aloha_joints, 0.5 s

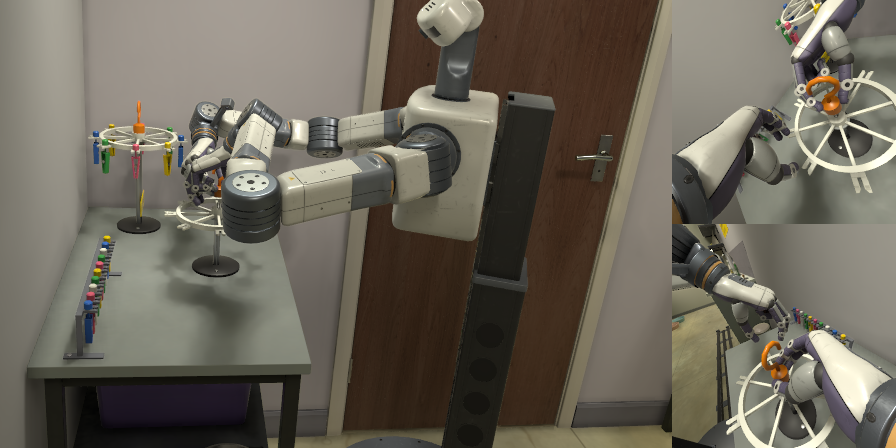R joints 67 18 -59 63 119 -81 -15, 544 21 200, -68 34 -65, 39 92 7, 21, tips 15 28 124, 24 65 125, 6 64 125, -10 43 56, -22 42 51. L joints 77 44 -72 123 52 -90 70, 516 125 205, 0 0 -100, -100 6 0, 45, tips 15 -17 125, 24 -77 126, 6 -76 125, -10 -41 66, -22 -39 59. Torso joints 682. Base. Camera -23 1523 748, 17 -92 -36, -97 -22 10
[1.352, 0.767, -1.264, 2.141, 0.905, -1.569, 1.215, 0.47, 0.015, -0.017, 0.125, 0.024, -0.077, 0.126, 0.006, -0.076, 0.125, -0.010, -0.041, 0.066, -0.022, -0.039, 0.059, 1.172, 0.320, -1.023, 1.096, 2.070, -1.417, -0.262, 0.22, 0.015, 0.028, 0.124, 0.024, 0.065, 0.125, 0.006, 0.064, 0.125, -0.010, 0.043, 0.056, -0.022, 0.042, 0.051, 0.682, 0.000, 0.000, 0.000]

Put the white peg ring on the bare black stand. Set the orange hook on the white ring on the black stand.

[1.352, 0.768, -1.264, 2.142, 0.905, -1.568, 1.214, 0.47, 0.015, -0.017, 0.125, 0.024, -0.077, 0.126, 0.006, -0.077, 0.125, -0.010, -0.041, 0.066, -0.021, -0.039, 0.059, 1.143, 0.316, -1.015, 1.084, 2.078, -1.407, -0.271, 0.06, 0.016, 0.041, 0.120, 0.023, 0.059, 0.124, 0.006, 0.057, 0.122, -0.010, 0.043, 0.056, -0.021, 0.041, 0.051, 0.682, 0.000, 0.000, 0.000]
